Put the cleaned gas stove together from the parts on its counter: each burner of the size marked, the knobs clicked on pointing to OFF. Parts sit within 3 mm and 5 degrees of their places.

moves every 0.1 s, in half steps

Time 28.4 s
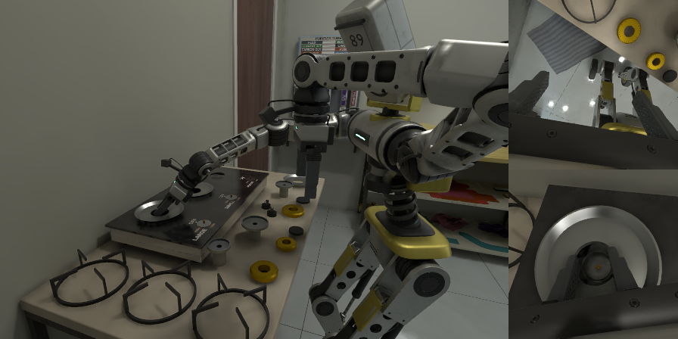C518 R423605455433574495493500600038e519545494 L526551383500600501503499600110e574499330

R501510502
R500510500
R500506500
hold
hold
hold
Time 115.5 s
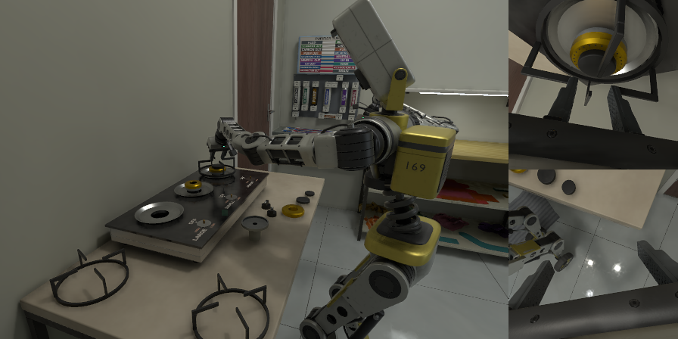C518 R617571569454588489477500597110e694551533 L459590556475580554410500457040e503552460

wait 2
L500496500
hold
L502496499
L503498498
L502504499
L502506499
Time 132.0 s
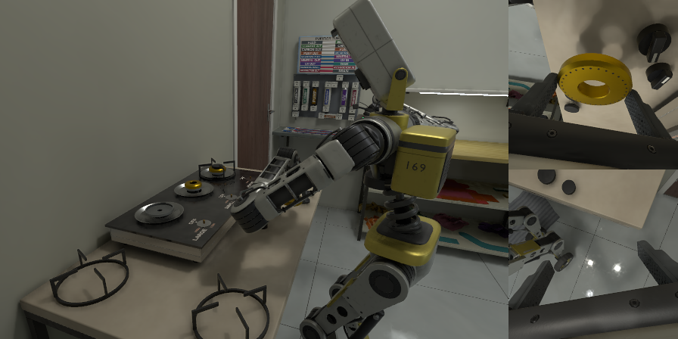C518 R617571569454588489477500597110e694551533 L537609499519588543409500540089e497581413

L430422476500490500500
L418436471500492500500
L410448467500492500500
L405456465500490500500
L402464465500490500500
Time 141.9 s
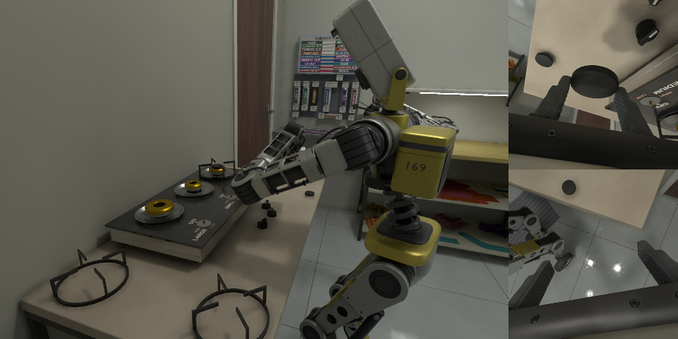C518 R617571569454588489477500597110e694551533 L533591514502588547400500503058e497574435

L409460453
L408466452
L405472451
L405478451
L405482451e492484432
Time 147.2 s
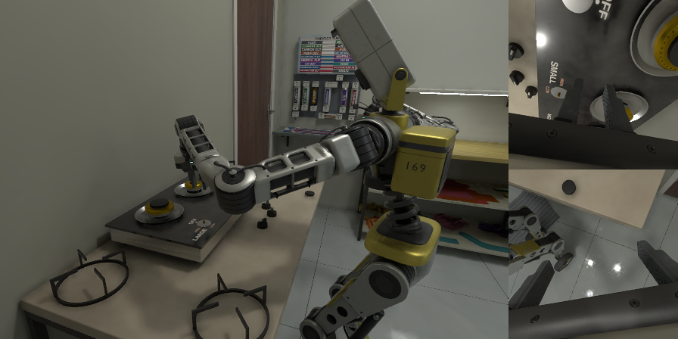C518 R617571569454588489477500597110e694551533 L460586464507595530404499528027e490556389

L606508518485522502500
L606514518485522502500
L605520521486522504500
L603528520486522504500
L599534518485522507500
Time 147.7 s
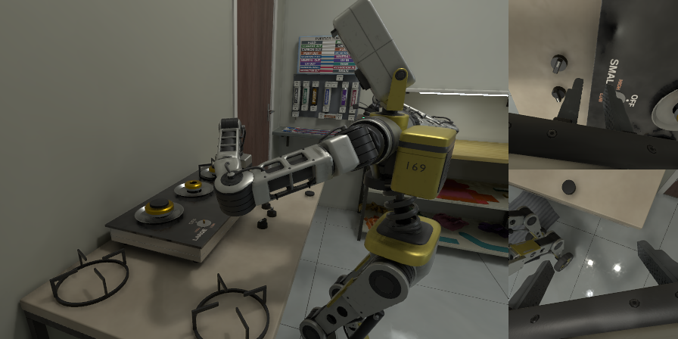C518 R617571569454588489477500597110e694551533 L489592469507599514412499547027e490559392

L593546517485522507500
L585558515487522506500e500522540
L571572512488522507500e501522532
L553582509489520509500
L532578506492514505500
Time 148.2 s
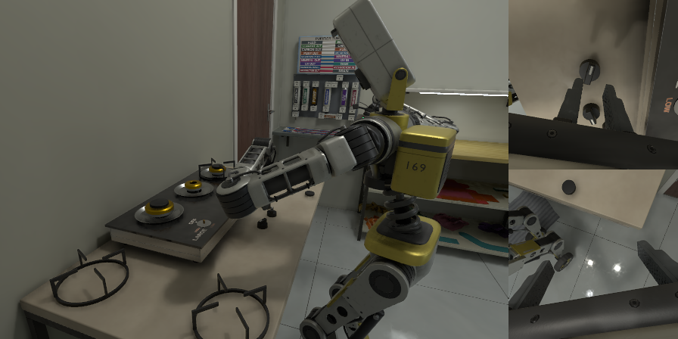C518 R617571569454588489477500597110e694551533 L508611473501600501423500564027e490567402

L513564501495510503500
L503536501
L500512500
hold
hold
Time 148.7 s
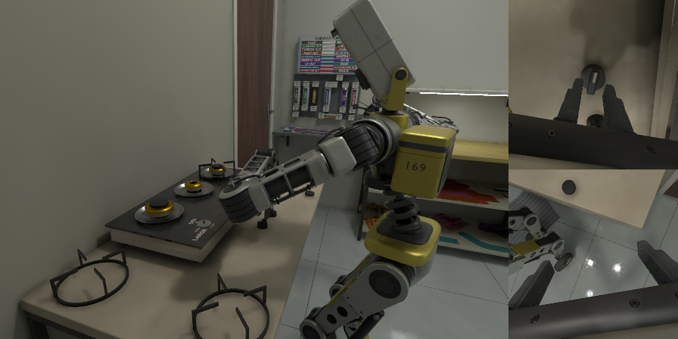C518 R617571569454588489477500597110e694551533 L509618473500600500425500566027e492570403

L500510500
L502522499
L502524499
L500520500
L500514500
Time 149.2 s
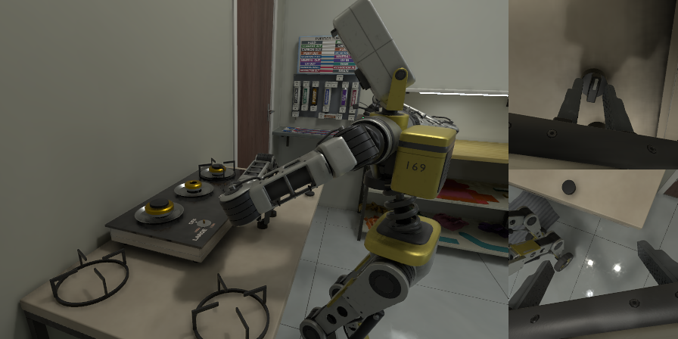C518 R617571569454588489477500597110e694551533 L509623473500600500425500566027e492572402

L500510500
hold
hold
L500500500500500500473
hold
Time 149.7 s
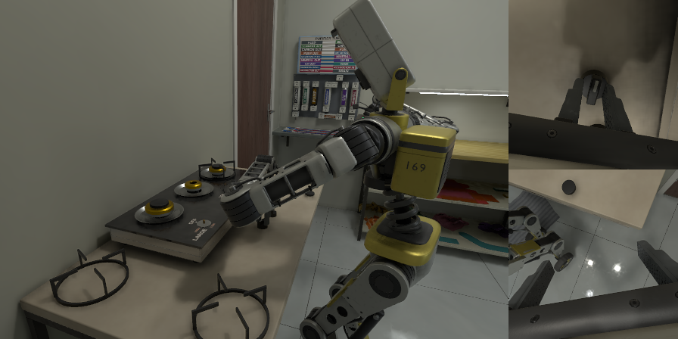C518 R617571569454588489477500597110e694551533 L509624473500600500425500566012e493572402

hold
hold
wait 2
L500476500500502500500
L497450499500506500500
L486430500500516500500
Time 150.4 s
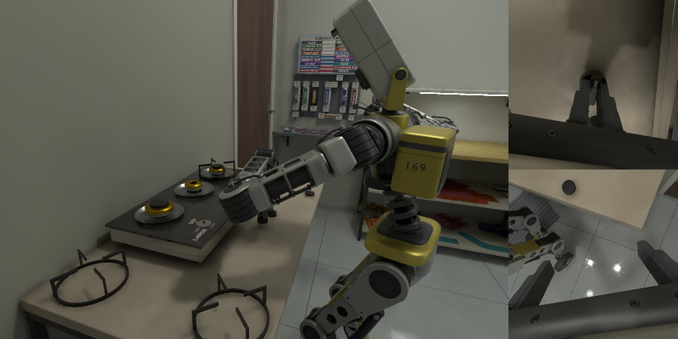C518 R617571569454588489477500597110e694551533 L509616472500600500427500569011e492570403

L471420499500528500500
L454422498500534500500
L440430498499536498500
L427440497499536498500e485446491
L421450491498536501500e488448484
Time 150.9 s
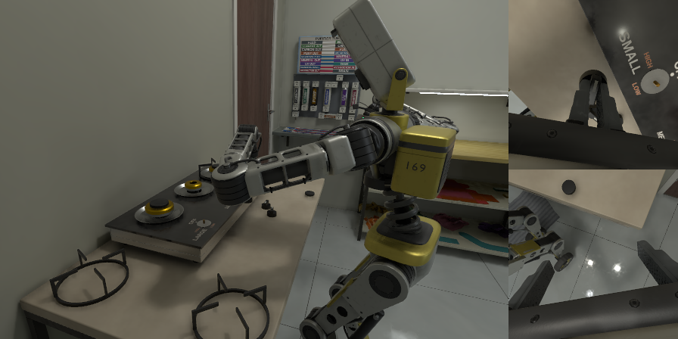C518 R617571569454588489477500597110e694551533 L493597472500600500454500589011e487558402

L416460482499536503500
L414468476500538500500
L415476466500538500500
L420486456500536500500
L429496441500536500500
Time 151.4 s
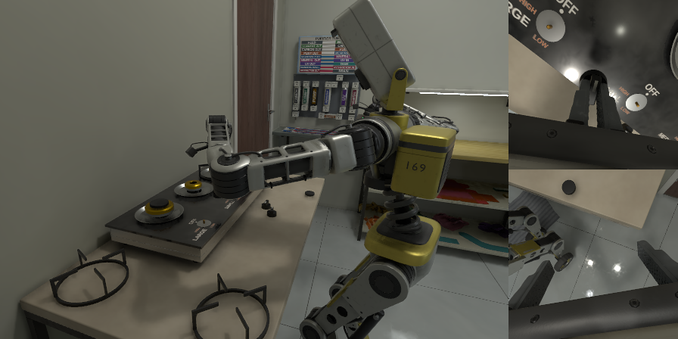C518 R617571569454588489477500597110e694551533 L470590462501600501487500599011e487551395

L442504428499538503500
L463518419499538503500
L480528420500534500500
L491538442499524498500
L498540466500514500500
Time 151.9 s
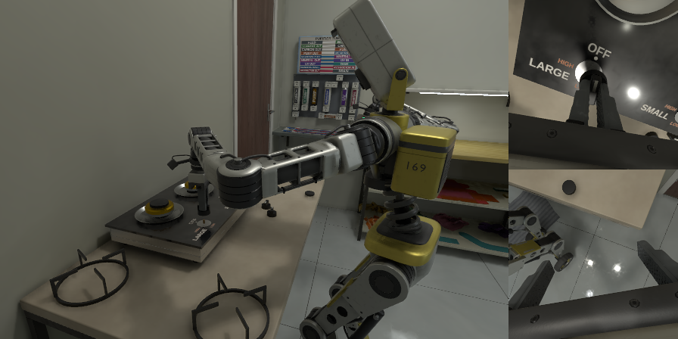C518 R617571569454588489477500597110e694551533 L462597443500600501516499599011e492549379

L500526486498506501500
hold
L501502502
hold
hold
L500502500
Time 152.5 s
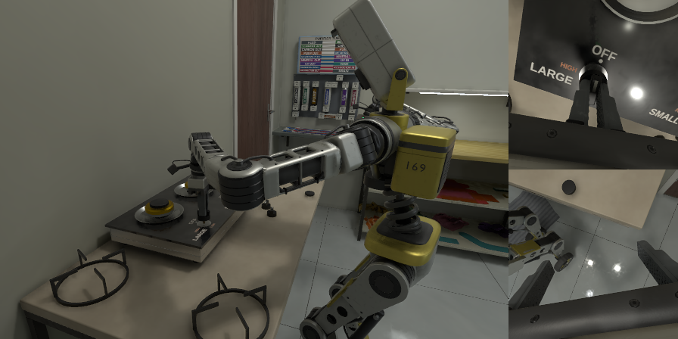C518 R617571569454588489477500597110e694551533 L462599442500600500517500598011e493549377

L500506500
L500506500
L500504500
L500504500
L500506500
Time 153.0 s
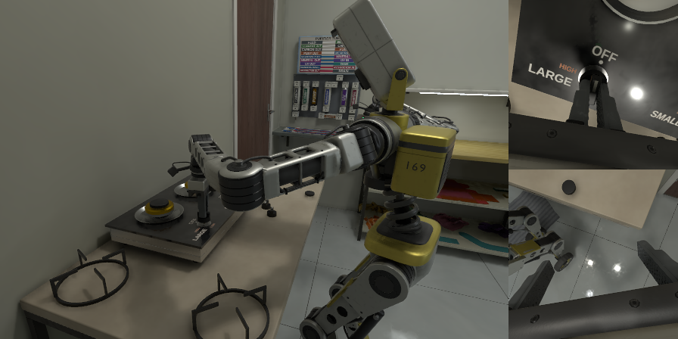C518 R617571569454588489477500597110e694551533 L462601442500600500517500599011e493549377

L500508500
L500510500
L501510502
L501510502
L500512500
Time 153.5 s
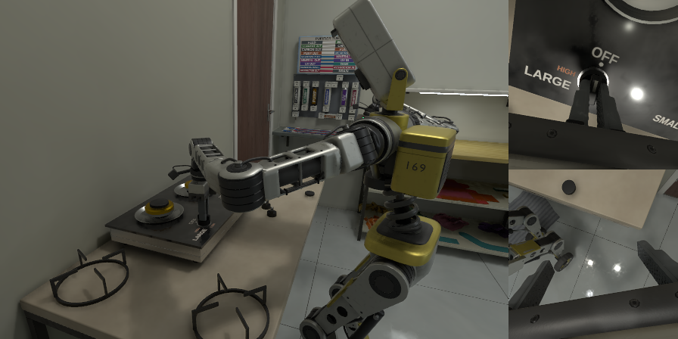C518 R617571569454588489477500597110e694551533 L462603442500600500517500599011e493550377

L500512500
L500516500
L500522500
L500524500
L500530500
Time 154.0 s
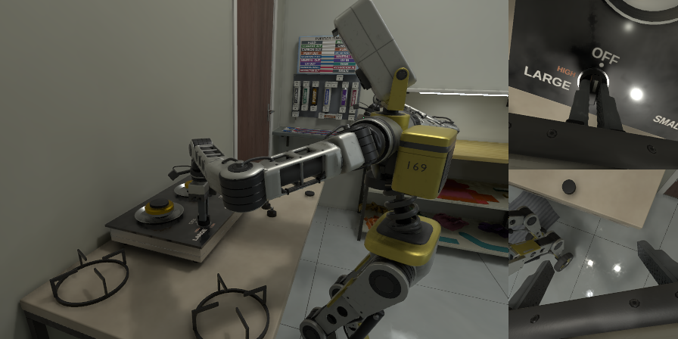C518 R618571569454588489477500597110e694551533 L462604442499600500517500599011e494550377

L500534500
L500540500
L503542501
L496504500500500500500
L498504501499500498500
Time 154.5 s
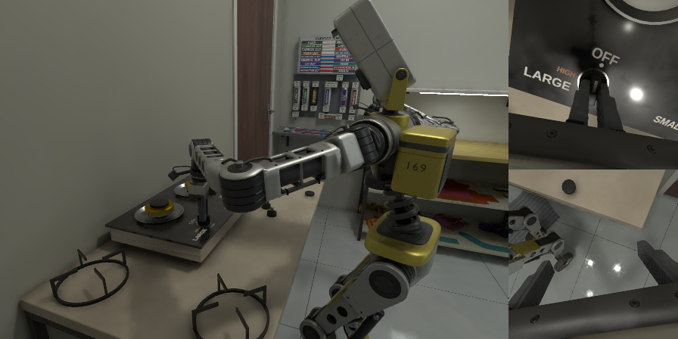C518 R617571569454588489477500597110e694551533 L462604442500600500517500599011e494550377

hold
hold
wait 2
L501500502
L501498502
hold
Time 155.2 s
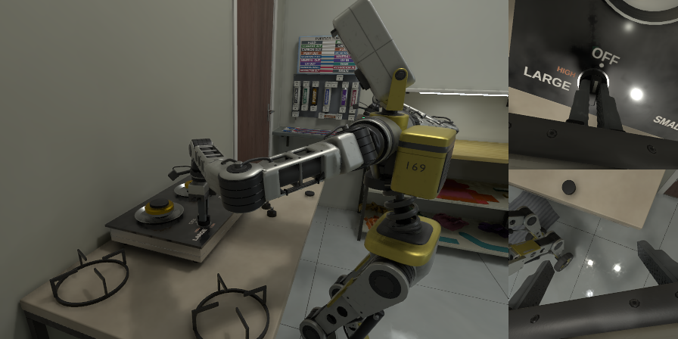C518 R617571569454588489477500597110e694551533 L462604442499600500517500599011e494550377

hold
hold
L501498502501500497515
hold
R500502500 L500498500
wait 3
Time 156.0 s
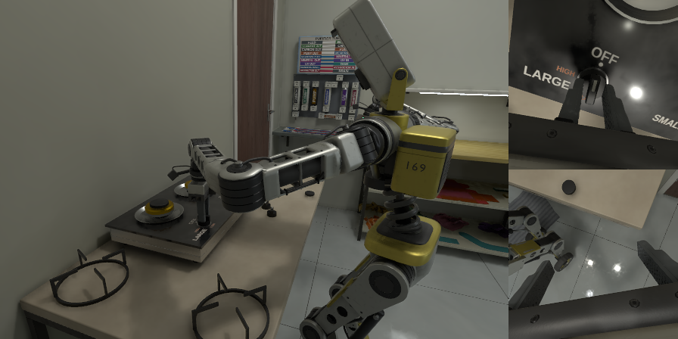C518 R617571569454588489477500597110e694551533 L462603443501600501517499599026e494550377

L500484500
L505466504
L518460517502488499500
L535460532502474499500
L552468548500460500500
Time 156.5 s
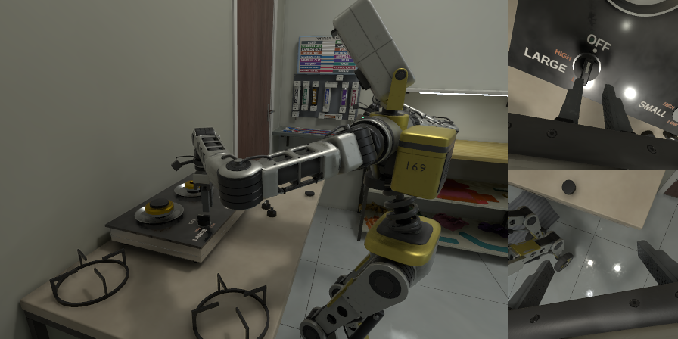C518 R617571569454588489477500597110e694551533 L467595446501600501507499600026e492549379

L566478560500450500500
L573486567500446500500
L574492569500444500500
L574498569500442500500
L574504569502442499500
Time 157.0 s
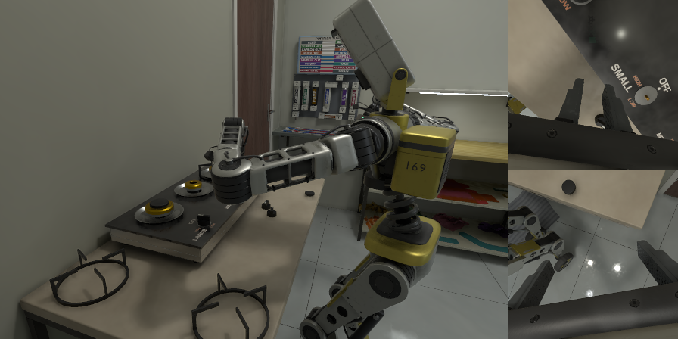C518 R617571569454588489477500597110e694551533 L486591464500600501458499591026e488553394

L574510569502444499500e488508571
L574514569499444498500e490498577
L573522567500442500500e496508580
L570530567502442499500e501510577
L567540562502442499500e505510572
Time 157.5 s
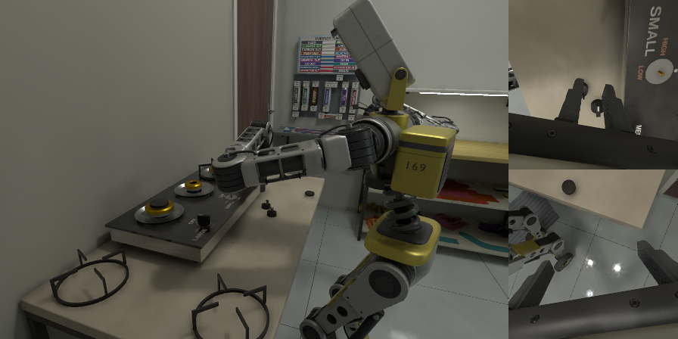C518 R617571569454588489477500597110e694551533 L507597483500600501417500556026e486555415

L561550556502444499500e513520570
L550564546502446499500
L536570534500452500500
L521564518500466500500
L509552506502482499500
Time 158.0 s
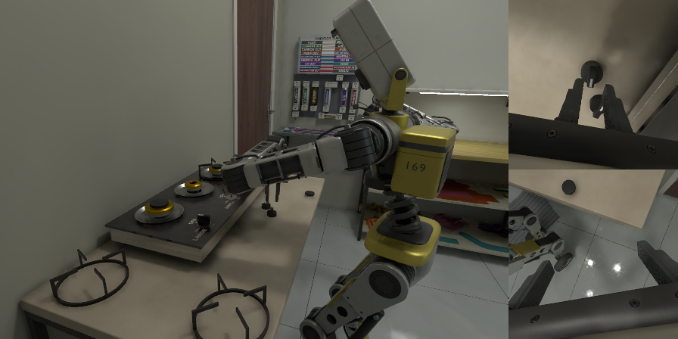C518 R617571569454588489477500597110e694551533 L519612494500600500401500516026e490564428

L502530503503492501500
L500510500
hold
hold
L500510500
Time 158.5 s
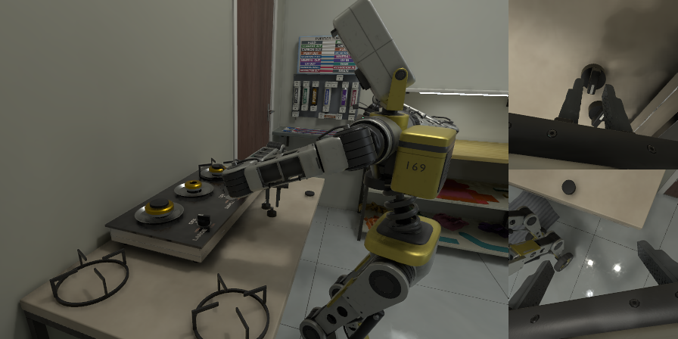C518 R617571569454588489477500597110e694551533 L519617495499600501400499510026e491566428

L500522500499500498500
L500526500
L500522500
L502514499
L500508500
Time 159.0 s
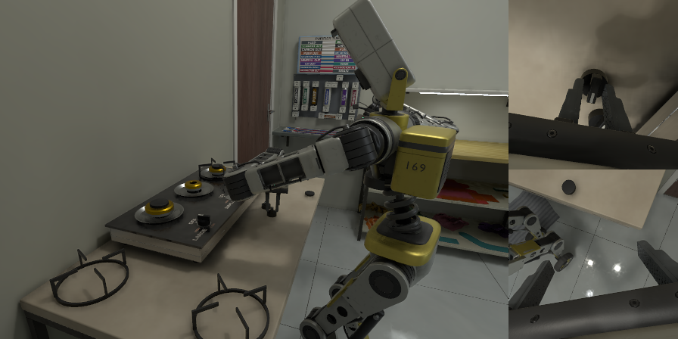C518 R617571569454588489477500597110e694551533 L519623495500600501400500510026e492568427

L500504500
hold
L500500500500500500474
hold
hold
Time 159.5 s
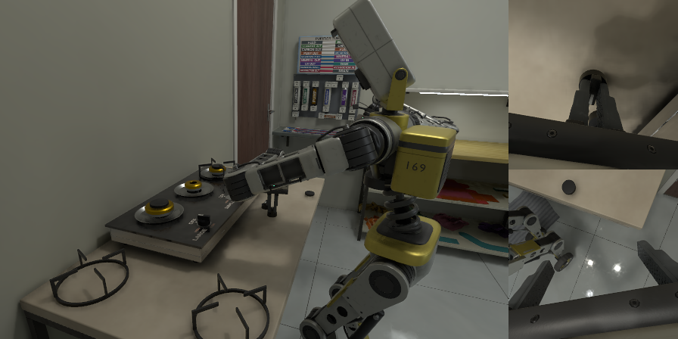C518 R617571569454588489477500597110e694551533 L519623495500600501400500510011e492568427

hold
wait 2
L500478500500498500500
L500454500500494500500
L496440500500478500500
L488432500500460500500
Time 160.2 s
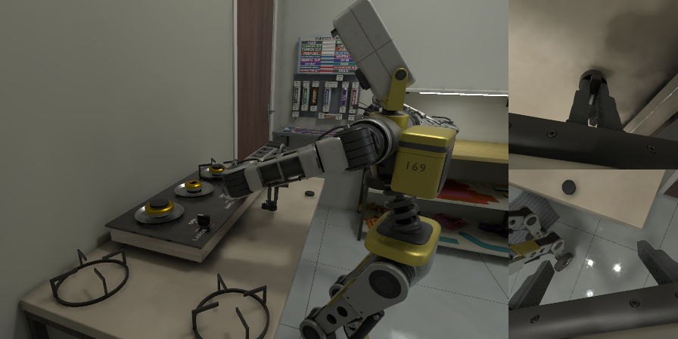C518 R617571569454588489477500597110e694551533 L519615495500600501400500502011e491565428

L473422498500442500500
L455414496500430500500e481448488
L432422493500424500500e479442478
L415440492500424500500e483448473
L400464492500424500500e486456471
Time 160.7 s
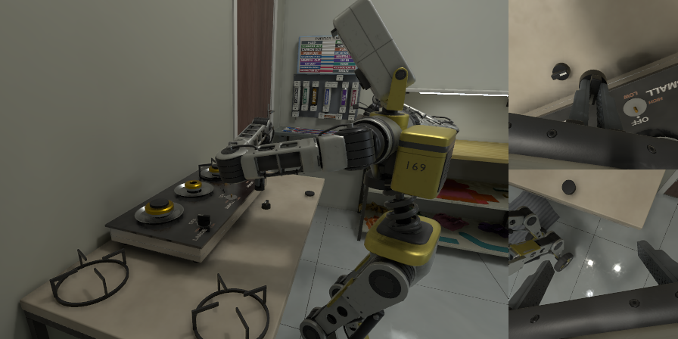C518 R617571569454588489477500597110e694550533 L504594493500600501420500440011e486553424

L396484492500426500500e491472475
L408502492500434500500
L426518495501446502500
L450532496501466502500
L475536497501484502500
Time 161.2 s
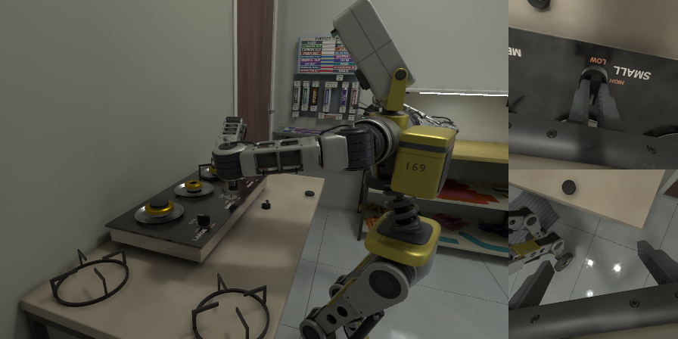C518 R617571569454588489477500597110e694551533 L482595492500600501462501408011e485550420

L490524499
hold
hold
hold
L501500502
L501502502500498500500
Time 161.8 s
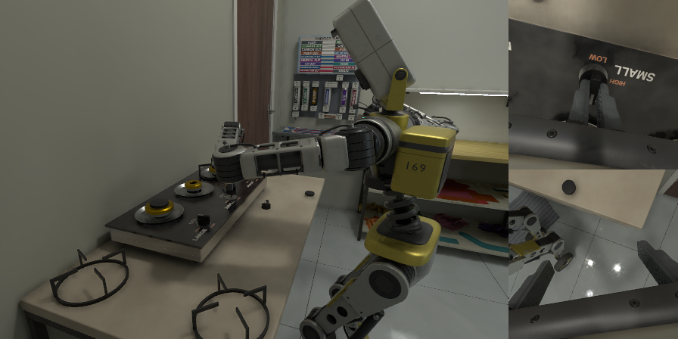C518 R617571569454588489477500597110e694551533 L480599492499600501465501406011e485552419

L501504502
L500506500
L500506500
L500504500
L500506500
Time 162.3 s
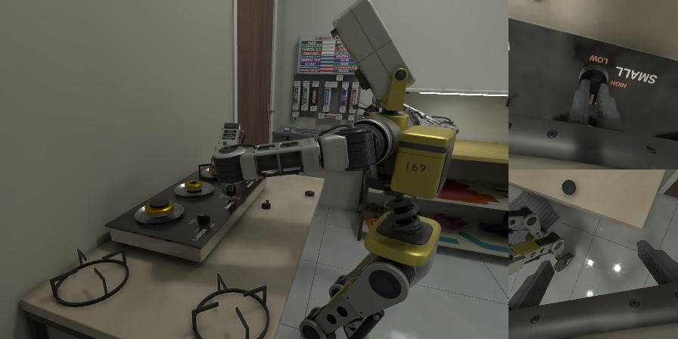C518 R617571569454588489477500597110e694551533 L480601492499600501466501406011e485552419

L500510500
L500512500
L500516500
L500520500
L500526500
L500530500
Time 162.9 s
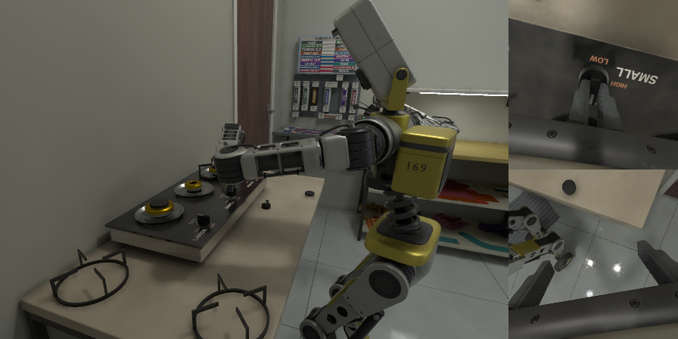C518 R618571569454588489477500597110e694551533 L480601492499600501466501406011e486552420

L500536500
L500522500
L500524500
L500528500
L500534500
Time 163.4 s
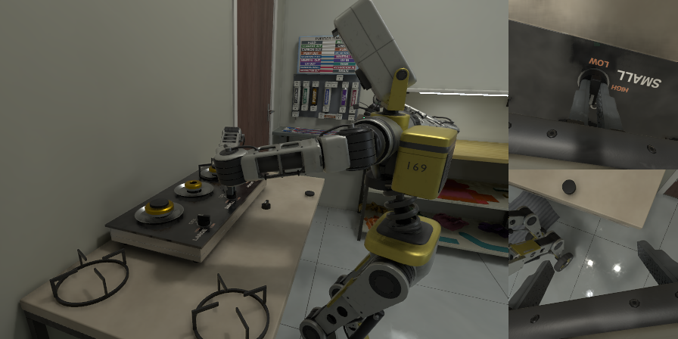C518 R618571569454588489477500597110e694551533 L480604492499600501466501406011e486554419

L500538500
L500542500
L500546500
L497504502
L498504501
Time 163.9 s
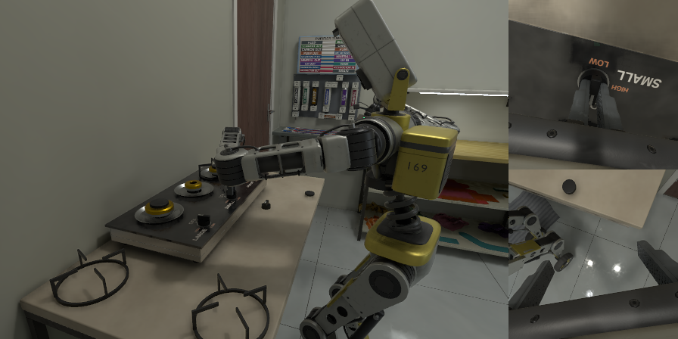C518 R618571569454588489477500597110e694551533 L480604492499600501466501406011e486554420

hold
hold
hold
hold
L501502502500500500500
L501498502
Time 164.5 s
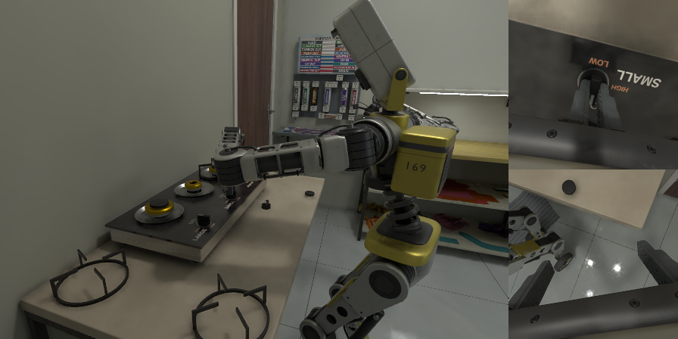C518 R617571569454588489477500597110e694551533 L480604492499600501466500406011e486554419

hold
hold
hold
L501498502500500500515
hold
L500498500
